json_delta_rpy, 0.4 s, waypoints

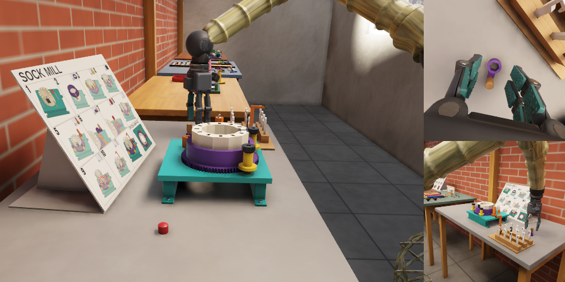R 737 -419 63, -1 0 -100, -48 88 0, 53. Base. Camera 657 751 346, 3 -95 -30, -100 -4 3

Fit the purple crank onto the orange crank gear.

{"arm": {"position": {"x": 0.2, "y": 0.3, "z": -17.7}, "rotation": {"roll": 0.0, "pitch": 0.0, "yaw": -0.7}, "grip": 0.44}, "base": {"forward": -0.2, "left": 0.0, "turn_left": 0.0}}
